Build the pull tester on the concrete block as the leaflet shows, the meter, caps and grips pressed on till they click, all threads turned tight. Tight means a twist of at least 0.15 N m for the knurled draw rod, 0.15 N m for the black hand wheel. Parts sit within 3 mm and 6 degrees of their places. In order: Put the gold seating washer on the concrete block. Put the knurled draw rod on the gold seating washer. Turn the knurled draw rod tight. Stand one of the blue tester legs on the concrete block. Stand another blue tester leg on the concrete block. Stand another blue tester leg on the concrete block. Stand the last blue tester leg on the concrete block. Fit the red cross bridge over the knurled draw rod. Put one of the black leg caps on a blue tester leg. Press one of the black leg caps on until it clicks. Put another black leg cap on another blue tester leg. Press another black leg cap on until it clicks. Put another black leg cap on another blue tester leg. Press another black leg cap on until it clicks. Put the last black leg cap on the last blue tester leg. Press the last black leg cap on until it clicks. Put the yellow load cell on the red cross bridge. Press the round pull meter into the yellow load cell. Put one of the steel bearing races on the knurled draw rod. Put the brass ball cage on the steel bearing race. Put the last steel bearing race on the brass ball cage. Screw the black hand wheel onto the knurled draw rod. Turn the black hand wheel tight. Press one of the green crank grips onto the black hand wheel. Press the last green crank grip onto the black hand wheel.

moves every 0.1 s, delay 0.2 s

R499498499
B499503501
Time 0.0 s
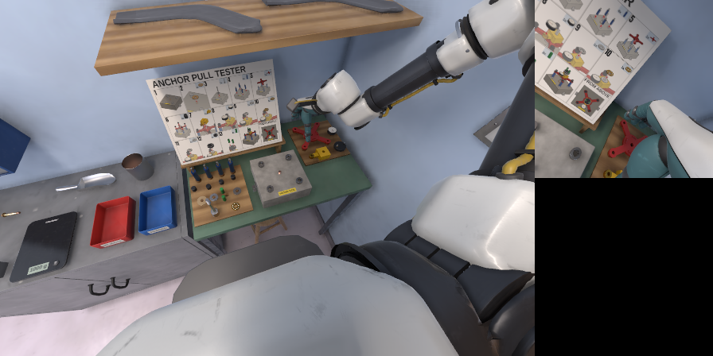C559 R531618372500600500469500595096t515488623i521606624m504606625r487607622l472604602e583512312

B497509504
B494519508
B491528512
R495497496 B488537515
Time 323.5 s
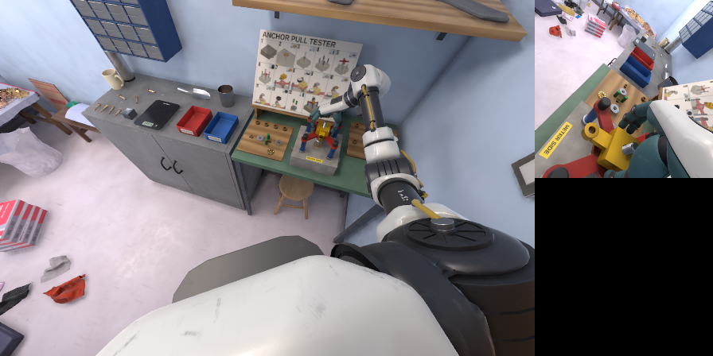C559 R558637391499600499405499531060t516509624i524583625m506584626r490542560l478540555e575600309

R499492498r500500502l500500502
R501487499
R506481503502503499500r500499501
R513478508504506499500r500499501
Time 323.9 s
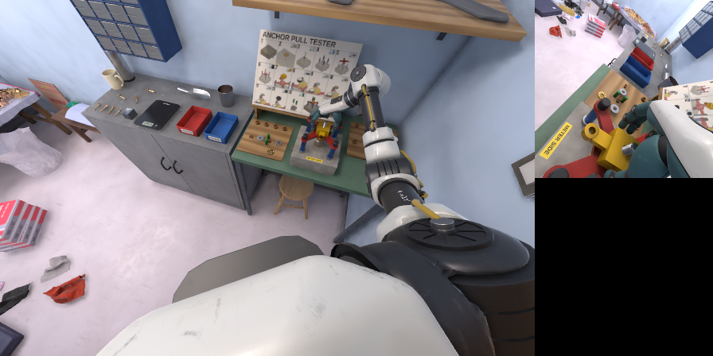C559 R558637391499600499405499531060t515509624i524584625m506584626r490542564l478539559e576600309

R526476514508510497500
R537477517510513495500r500499501
R547481517512516494500
R550486514513516493500
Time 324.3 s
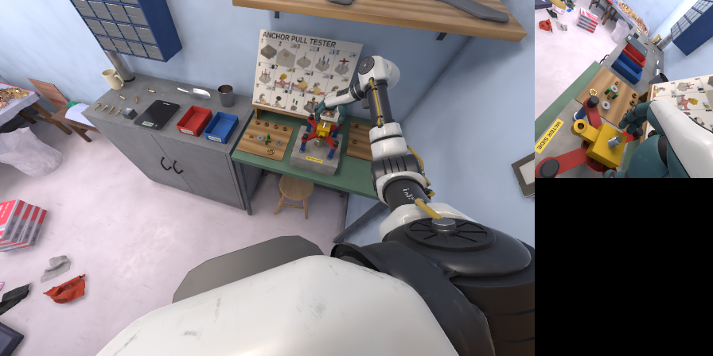C559 R563629394501600504407499537060t515509624i524584625m506584626r490541565l478539559e579598309

R554493510513514492500
R556498507512513491500
R558503503511512492500
R559506500510510492500
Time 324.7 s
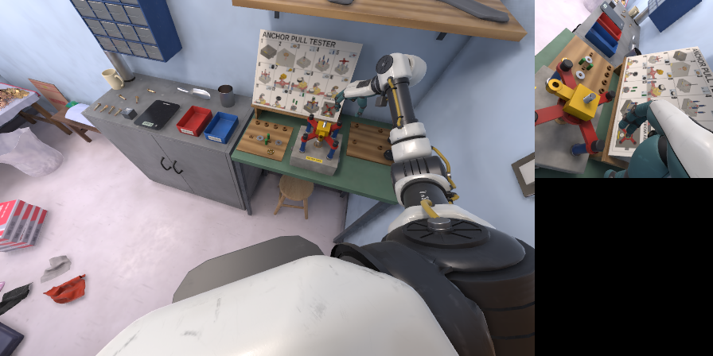C559 R583624401512597519417500556060t515509624i524584625m506584626r490540566l478539559e589594304

R561508498509509492500
R561508498507508493500
R552507498506507494500
R539504498504505496500
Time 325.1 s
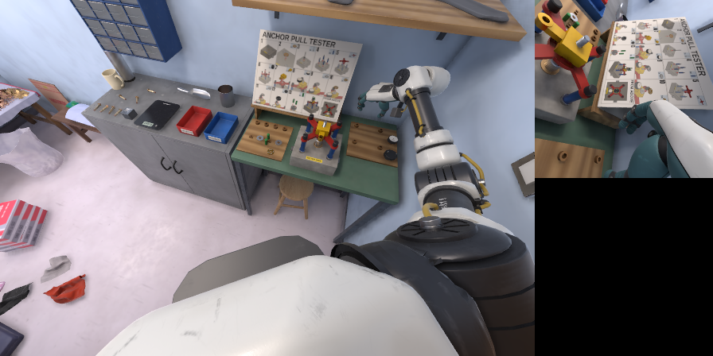C559 R607627403526592529426500567060t515509624i524584625m506584626r490540566l478539559e599591297

R521502498
hold
R499498499
hold
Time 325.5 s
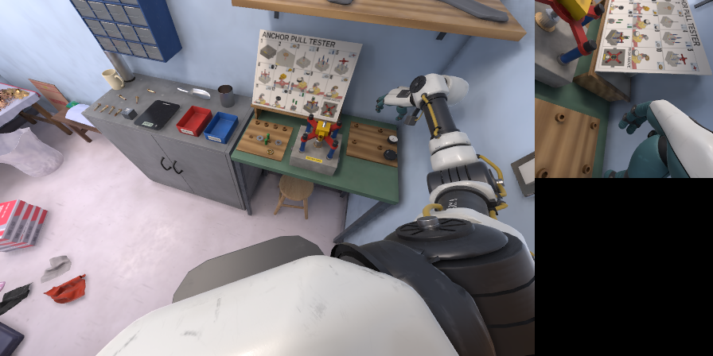C559 R624629403533589532431500572060t515509624i524584625m506584626r490540566l478539559e602588296

hold
hold
hold
R499502498e499503501
R499508498e499509501
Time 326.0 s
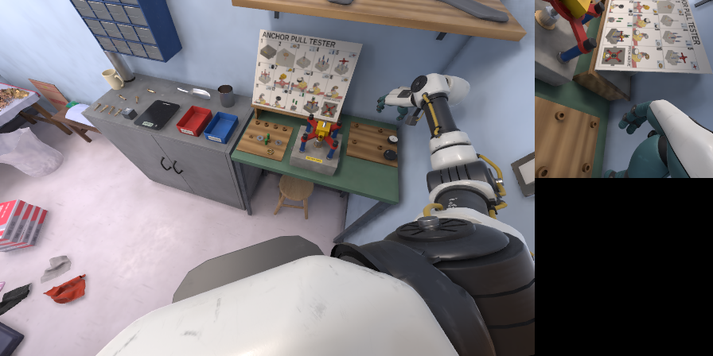C559 R624629403533589532431500572060t515509624i524584625m506584626r490540566l478539559e602588296

R499516498e500517501
R498522499e499523502
R499527499e499526502
R499526499e499526502
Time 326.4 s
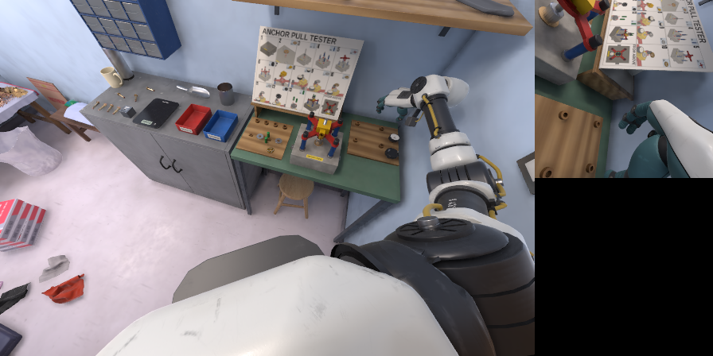C559 R624630403533589532431500572060t515509624i524584625m506584626r490540566l478539559e602587296

R499524499e500525501
R499521499e501524501
R499522498e501524501
R499522498e502523500
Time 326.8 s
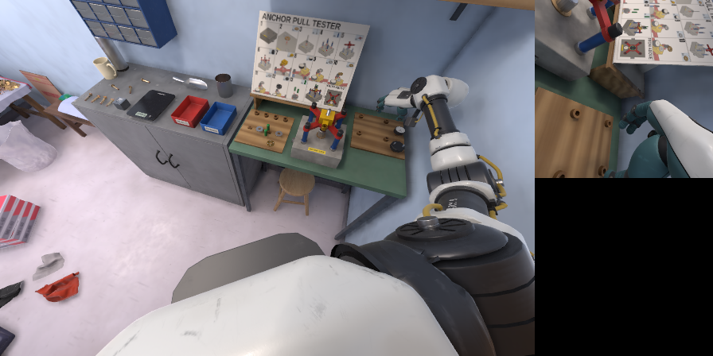C559 R625631402533589532431500572060t515509624i524584625m506584626r490540566l478539559e602587294

R499522498e502523500
R499521498e502523501
R499521499e502522501
R499520499e502521501
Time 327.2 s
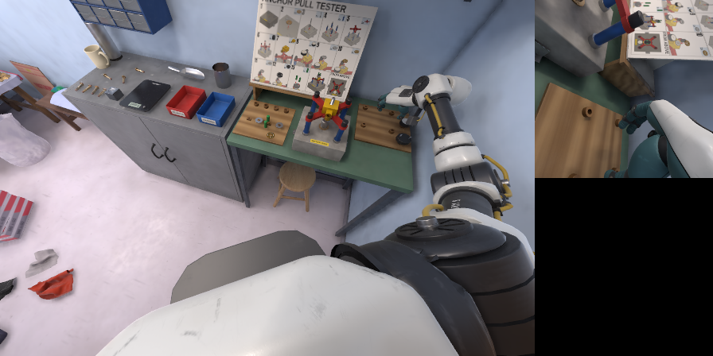C560 R625631400533589532431500572060t515509624i524584625m506584626r490540566l478539559e604586292

R499519499e503521500
R499515498e505519499
R499509498e506513499
hold
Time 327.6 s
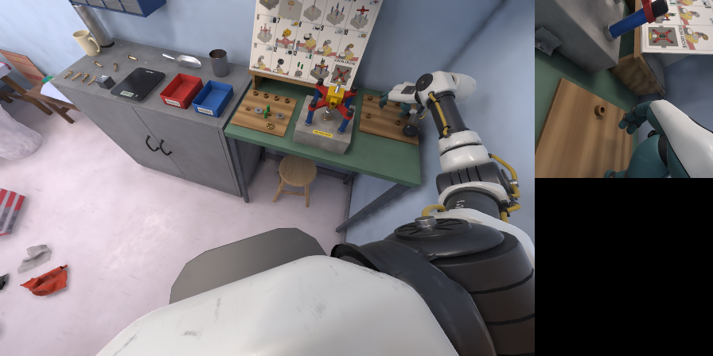C562 R626629397533589532431500572060t515509624i524584625m506584626r490540566l478539559e606585289

hold
R499497498
hold
hold
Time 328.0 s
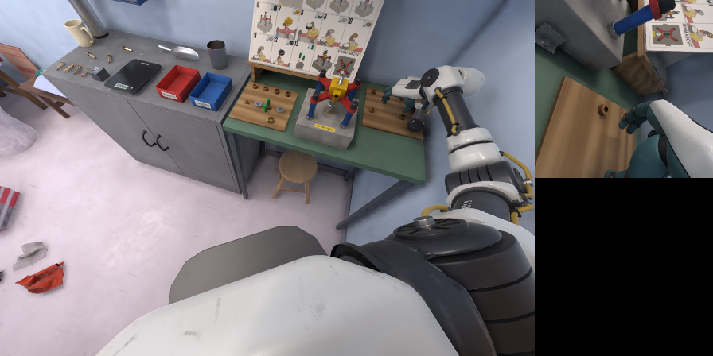C562 R627627396533589532431500572060t515509624i524584625m506584626r490540566l478539559e609584287

hold
Rt499499500i499502500m500498499
Rt499494501i497508501m499484493
Rt499486500i494516500m499469478
Rt500482499i493518499m500466461
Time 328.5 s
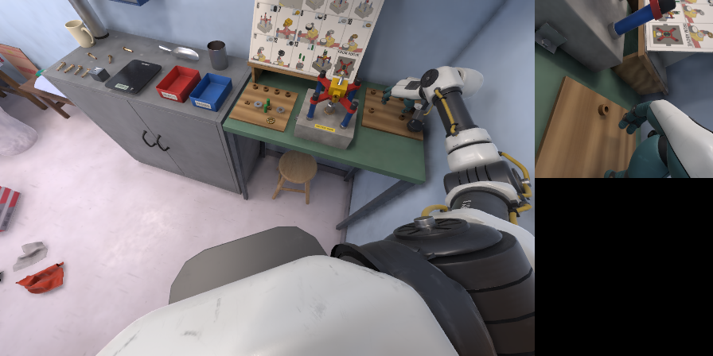C562 R627627396533589532431500572060t515509624i524584625m506584625r490540566l478539559e609584287

Rt500485498i494513498m500476461
Rt501491498i498507498m500490476
Ri499502499m501497491
Rm501499494
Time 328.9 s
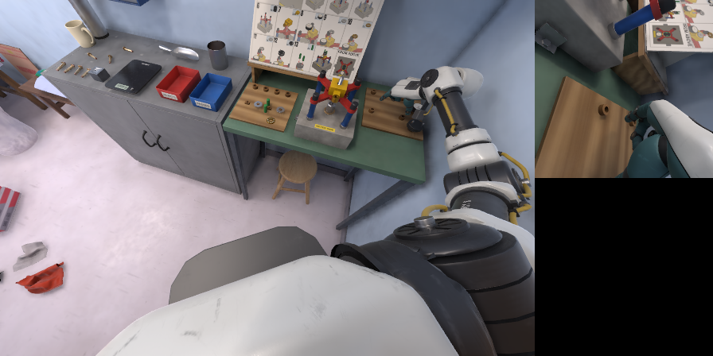C562 R627627396533589532431500572069t515491624i517604624m505546588r490540566l478539559e609584287

Rm501500495
hold
hold
R510497500502503498500t499517502i499488501
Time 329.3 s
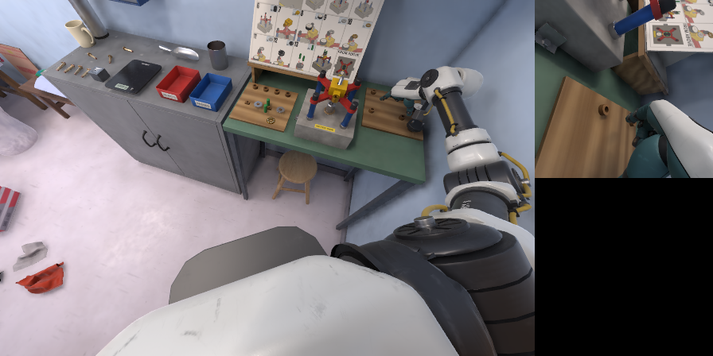C562 R627627396533589532431500572070t515487623i516602625m506543575r490540566l478539559e609584287

R522497503503505496500
R537495506505508494500t500515501
R544495508507510492500t500510499i500492499
R548494508508511490500t500509499i500491499
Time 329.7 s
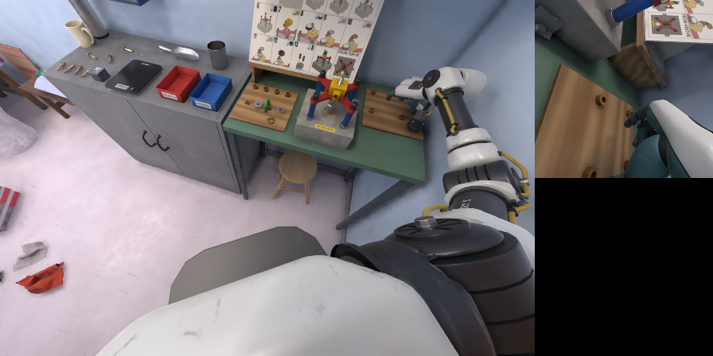C562 R632627397537587533434500575050t515502625i515591626m506543574r490540566l478539559e608584288

R544495506507510490500t500506500
R533499504505508493500t500501500i501500500
R520503501503505495500t501506500i501495500m500500499
R508503500t500499500i500499500m499500500
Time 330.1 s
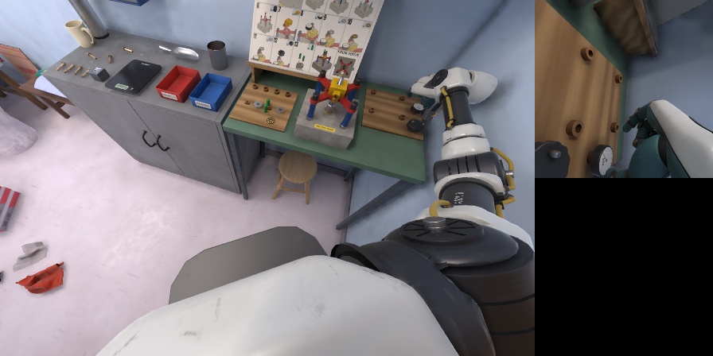C562 R651625400551579534445500583036t515512624i515582625m506543574r490540566l478539559e604584293

R502499498501501498500t500507500i500490500m500500499r500500499l501500499
Rt500498500i500501500m500500501r500500501l501500500
R498498497t500499500i500502500
Rr500500501
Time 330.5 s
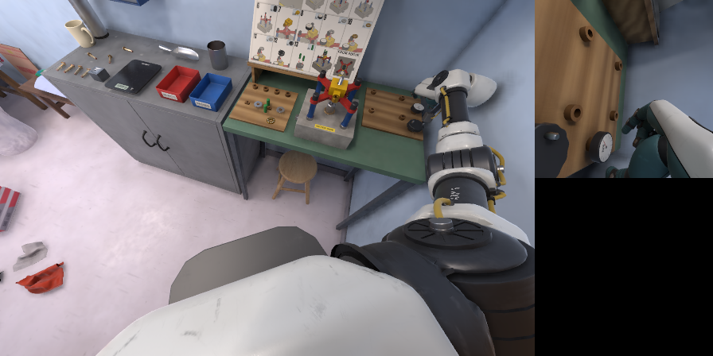C562 R655626401555577534447500585030t515515624i515577625m506543574r490540565l479539559e602584296

hold
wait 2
R499502497
R500510497
R500516497
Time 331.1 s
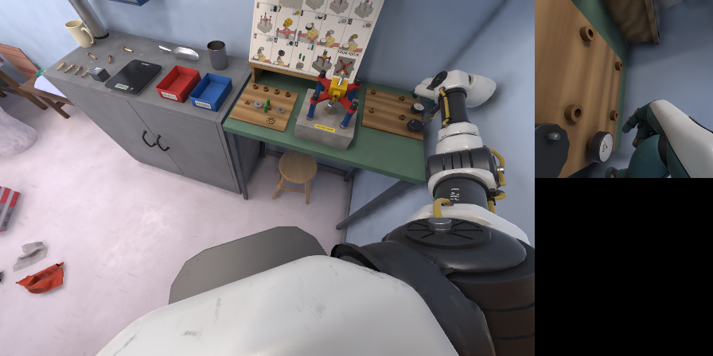C562 R655627401555576534447500585035t515513624i515581625m506543575r490540566l479539559e602584296

R499515498
R499510498
hold
hold
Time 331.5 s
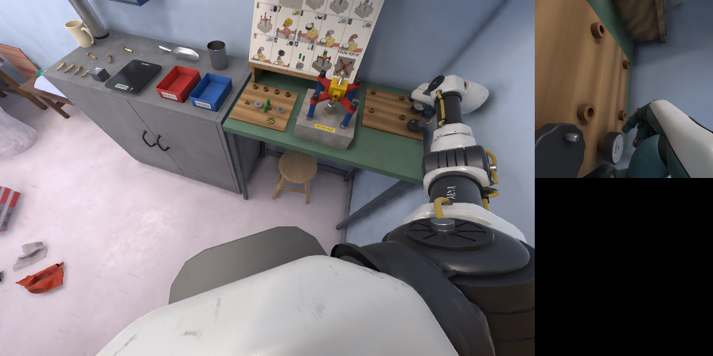C562 R655632401555576534447500585035t515513624i515581625m506543575r490540566l479539559e600585298

hold
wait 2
R498497496
R497497495
hold
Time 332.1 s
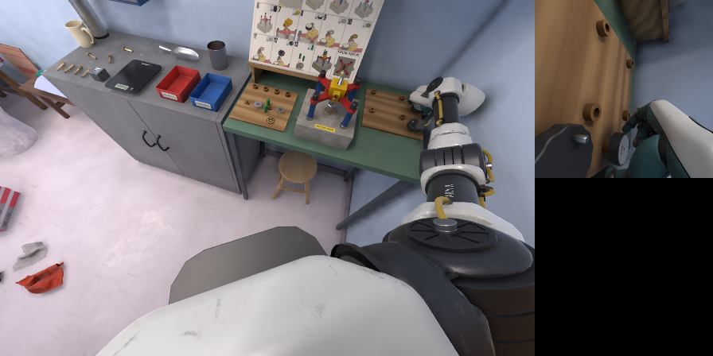C562 R656634401555576534447500585035t515513624i515581625m506543575r490540566l479539559e599585299

hold
hold
R498497499t500506500i500495500
R497497499
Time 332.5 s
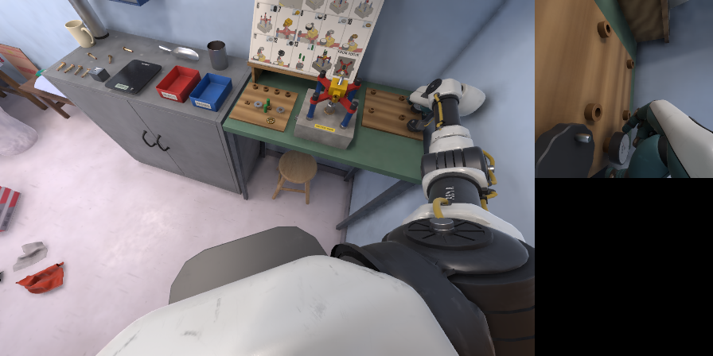C562 R655634401555576534447500585035t515513624i515581625m506543575r490540566l479539559e600585298

R497497499i500495500
Rt500504500i500495500
Rt500499500i500495500
Ri500495500
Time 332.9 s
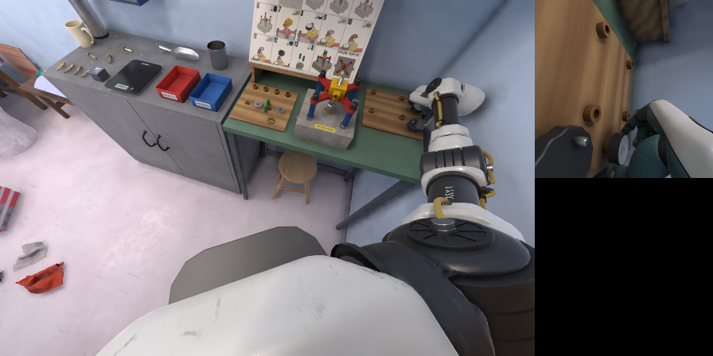C562 R655634401555576534447500585027t515517624i515576625m506543575r490540566l479539559e599585298

Rt500501500i500499500
Rt501517497i501487497m500500498r500500498l500500499
Rt503531492i503475492m500500497r500500497l500500497
Rt504539486i505465486m500500497r500500497
Rt504537487m500500497r500500497
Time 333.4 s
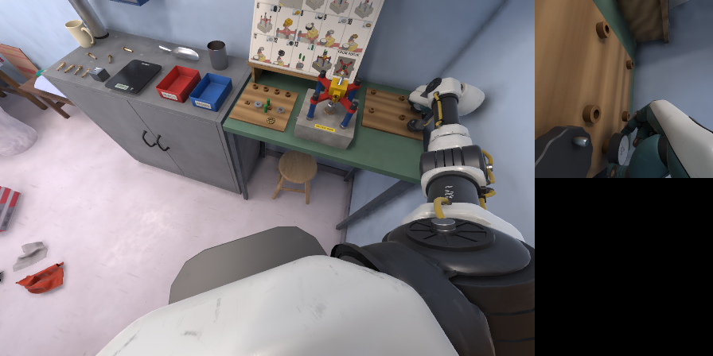C562 R655634401555576534447500585024t515519624i515571625m506543574r490540566l479539559e599585298

R498496498t504538487i506464486m500500497r500500497l501501498
R498489498m500500497r500500497l501501498
R498479498m500500497r500500497l501501498
R497467497500501501500m500500497r500500497l500500498
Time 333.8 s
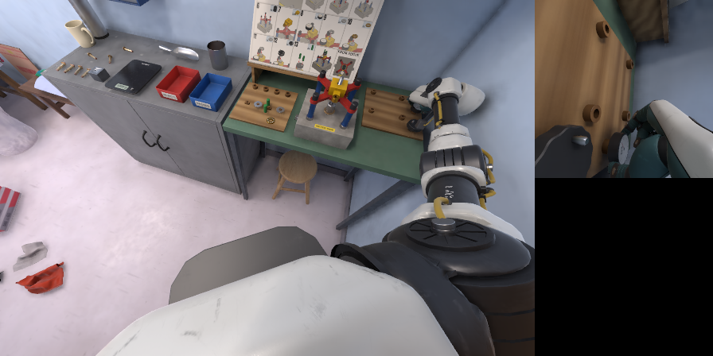C562 R655634401555576534447500585022t515520624i514571625m506543570r490540562l479540556e599585298

R493462497
R483451498499504503500t504538486m500500497r500501497l500500498
R471446499498506504500
R458445498498507503500
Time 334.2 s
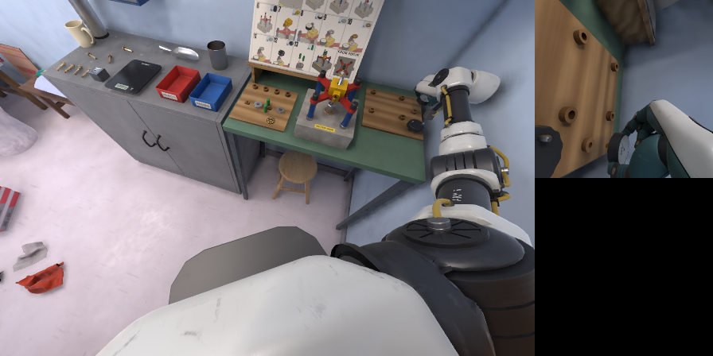C562 R654622401554577533448500586022t515520624i514571625m506543566r490540559l479540553e603584295

R450450496499507501500m500501498r499501499l500501499
R445456493500507499500
R442460491502507497500
R440465488502506495500t503538486m500501499r500502499
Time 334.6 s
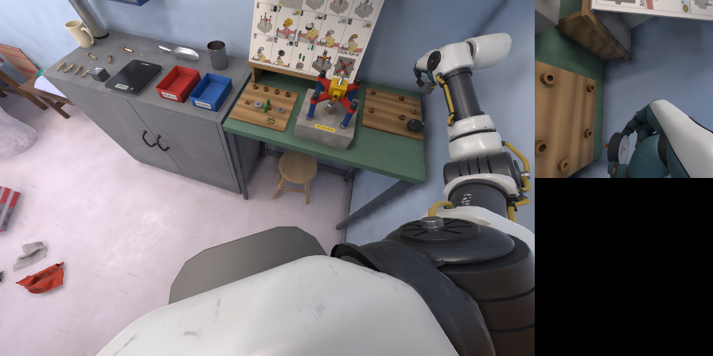C562 R638602400555579527456500590022t515520624i514571625m506544564r490541557l479541552e607581291

R439468486503504493500
R439470483503503492500
R438474480504501491500
R437478478504500491500
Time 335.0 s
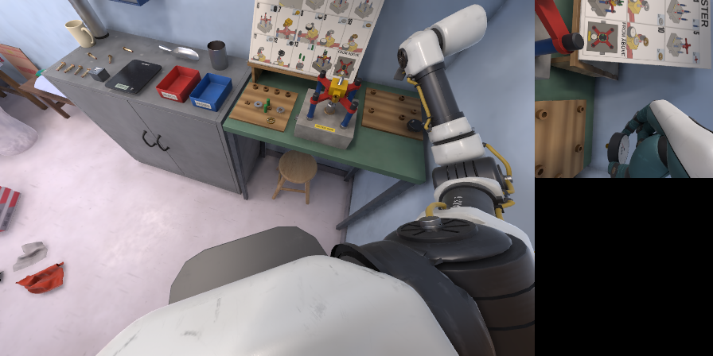C562 R615589396563574525463500593023t515520624i514571625m506545562r490543556l478541551e605586291

R437482476503498491500
R436486474502496493500
R435491472501495496500
R437499471499494500500
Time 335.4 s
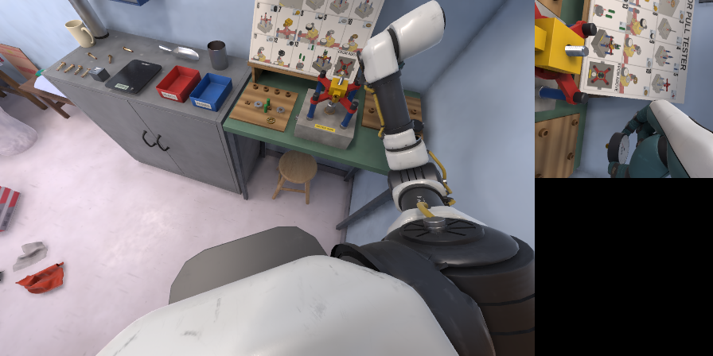C562 R592581387571565529462499593023t515520624i514571625m506545562r490543556l478541551e589599296

R439505471497492503500
R445513474495491508500
R453517478493491511500
R467520485493493511500
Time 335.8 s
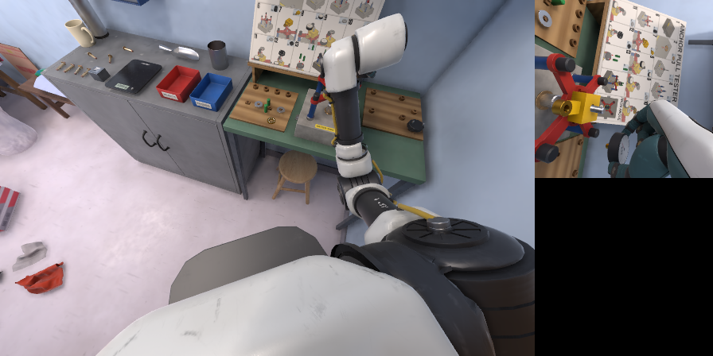C562 R569581376567565535454500589023t515520624i514571625m506545562r490543556l478541551e563612299

R480518491495496508500
R491511496497498505500
hold
hold
